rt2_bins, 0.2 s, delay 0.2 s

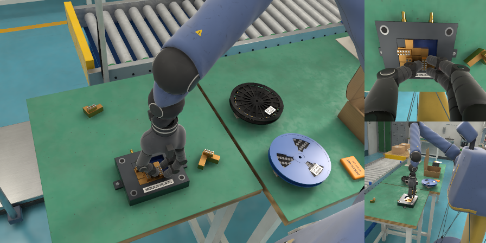R 496 47 55, 0 -1 -100, -13 -99 1, 8, tips 0 -18 177, 15 12 178, -15 13 178. Camera 84 294 805, 54 -38 -75, -48 -87 10

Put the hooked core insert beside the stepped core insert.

0 128 128 128 128 128 128 229 128 126 128 128 128 128 128 128 128
